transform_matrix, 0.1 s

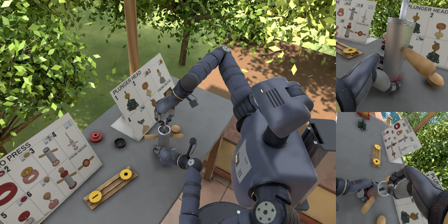R 418 -220 1034, 0 0 -100, 93 36 0, 3, tips 15 36 125, 23 57 125, 6 52 125, -10 42 59, -21 41 54. L 413 -224 839, 18 -75 -64, -98 -6 -21, 64, tips 18 -15 124, 21 -98 125, 1 -90 130, -10 -40 65, -22 -39 59. Base. Camera 384 550 1858, 2 -71 -70, -100 -6 3
right matrix: -0.359 0.933 0.002 0.418 0.933 0.359 -0.001 -0.220 -0.001 0.002 -1.000 1.034; gripper: 0.003; thumb: 0.015 0.036 0.125; index: 0.023 0.057 0.125; middle: 0.006 0.052 0.125; ring: -0.010 0.042 0.059; little: -0.021 0.041 0.054
left matrix: -0.120 -0.976 0.179 0.413 -0.661 -0.056 -0.748 -0.224 0.741 -0.208 -0.639 0.839; gripper: 0.064; thumb: 0.018 -0.015 0.124; index: 0.021 -0.098 0.125; middle: 0.001 -0.090 0.130; ring: -0.010 -0.040 0.065; little: -0.022 -0.039 0.059
base: 0.000 0.000 0.000

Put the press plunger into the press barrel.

right matrix: -0.359 0.933 0.004 0.418 0.933 0.359 -0.001 -0.220 -0.002 0.003 -1.000 1.019; gripper: 0.000; thumb: 0.016 0.042 0.123; index: 0.023 0.053 0.124; middle: 0.006 0.050 0.125; little: -0.021 0.040 0.054
left matrix: -0.114 -0.978 0.174 0.412 -0.657 -0.057 -0.752 -0.224 0.746 -0.200 -0.636 0.837; gripper: 0.050; thumb: 0.018 -0.028 0.123; middle: 0.001 -0.075 0.129; ring: -0.010 -0.040 0.067; little: -0.021 -0.039 0.059
